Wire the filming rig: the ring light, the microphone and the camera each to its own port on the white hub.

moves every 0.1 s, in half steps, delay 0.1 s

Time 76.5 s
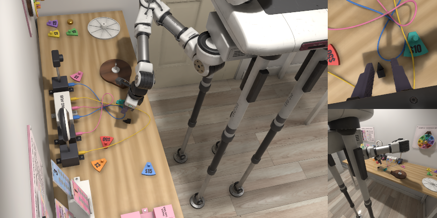C553 R489833500466594507521500598031e512754582

R425494581500522503500
R426498584500522503500
R426500584503522503500
R427502582503522503500e524504518
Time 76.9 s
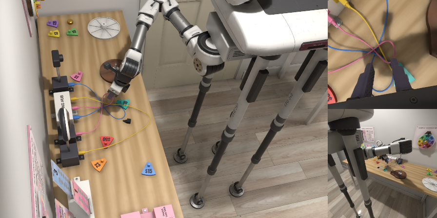C553 R473831518467593513537500593031e523751591

R427502582500522503500e521510515
R425500581500522503500e515508513
R425498581500522503500e506506505
R427500579503520503497e500508503
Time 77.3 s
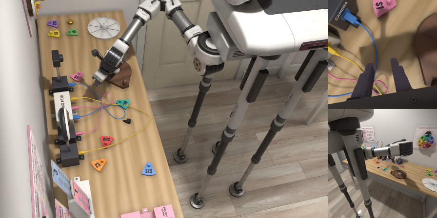C553 R457831535468593519551500586031e527752594

R429502579503520503500
R433506574503520503500
R443516562500518503500
R455526548500516503500
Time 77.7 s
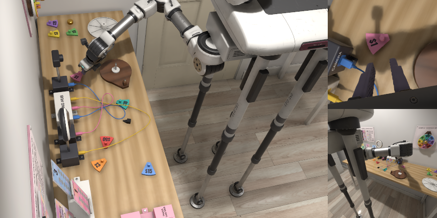C553 R442832551470592525564500577028e526754594

R469534534502514501500
R481536520502510501500
R492524509502506501500
hold
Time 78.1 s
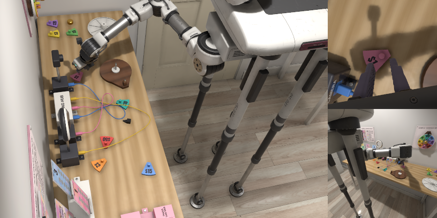C553 R436839558472592528570500571028e523759592

hold
hold
hold
R493520505
R488538511
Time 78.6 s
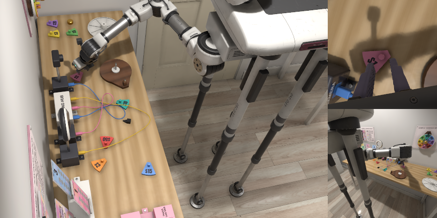C553 R436840558472592528571500571028e523759592

R488542511
R491530508
R495516503
hold
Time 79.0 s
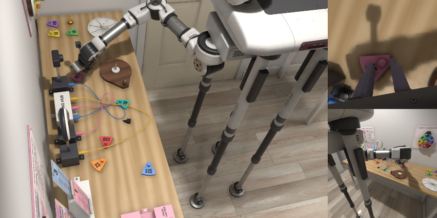C553 R433847560472592529571500571028e521763591

hold
R500498500500500500496
hold
hold
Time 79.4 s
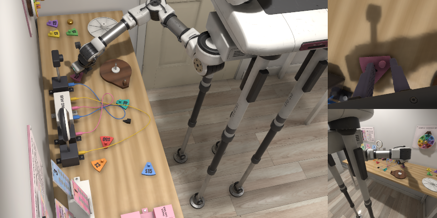C553 R433848560472592529571500571027e521764591

R500500500500500500496
hold
R500500500500500500496
hold
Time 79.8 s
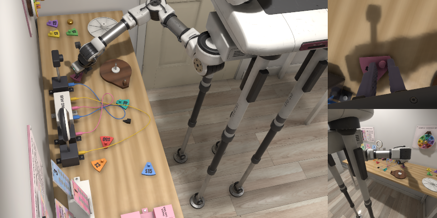C553 R433848560472592529571500571015e521764591

R500500500500500500496
hold
R500500500500500500497
hold
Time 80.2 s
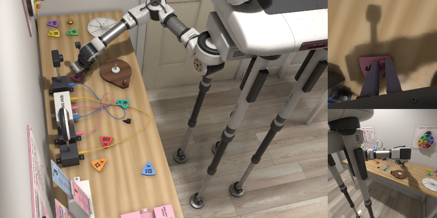C553 R433848560472592529571500571011e521764591

hold
hold
R500500500500500500497
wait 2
R485498511499478502500
R474498522499458502500
R469498529500448500500
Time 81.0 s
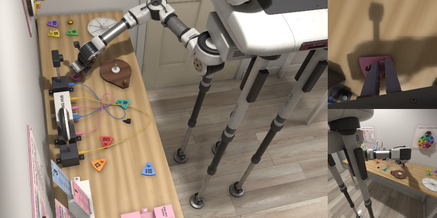C553 R431847561469592525563500578011e521764592

R467498524500446500500
R467498524499446502500
R468500526499448502500
R470502524499452502500
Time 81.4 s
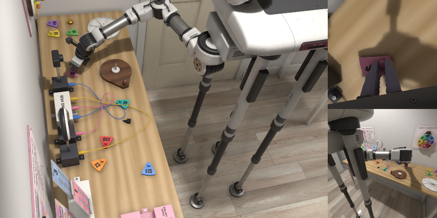C553 R424847566462592511529500596011e525764595

R475504521502458501517
R485502511502474501500
R495500503500490500500
R500500500
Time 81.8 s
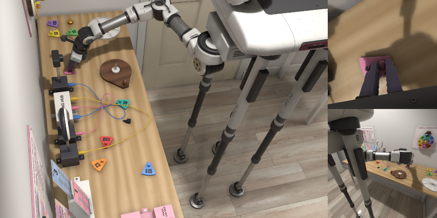C553 R420847570459591502504500600020e526767595

hold
hold
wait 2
R514468499
R531432497500500500522
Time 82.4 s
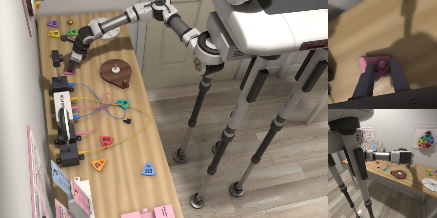C553 R420848570460591501504500600028e526767595

R540412499e542448519
R540414499500500500540e541454516
R535424498
R531432497500500500540
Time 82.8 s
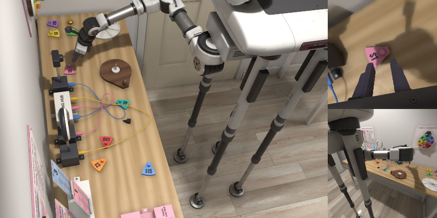C553 R427831570459591502504500600028e534757599

R524444499500500500540
R518458500
R508478499
R504494498
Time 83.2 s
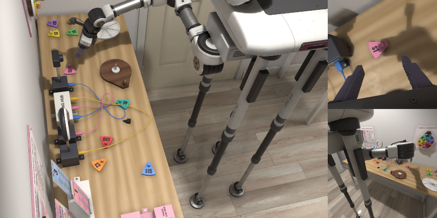C553 R433819570459591502504500600068e540750601

hold
hold
hold
hold
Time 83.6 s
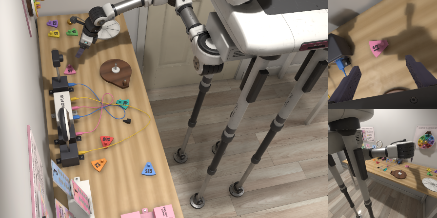C553 R433818569459591502504500600080e541749601

hold
hold
hold
hold
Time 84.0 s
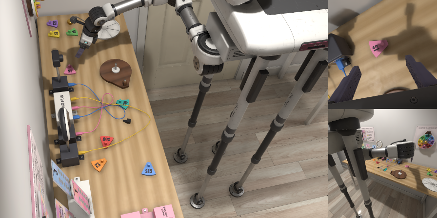C553 R433818569459591502504500600080e541749601

hold
hold
hold
hold
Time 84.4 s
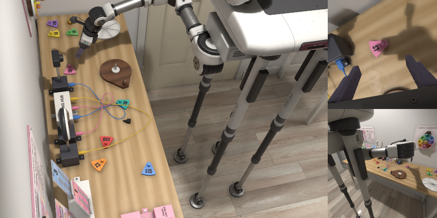C553 R433818569459591502504500600080e541749601

done
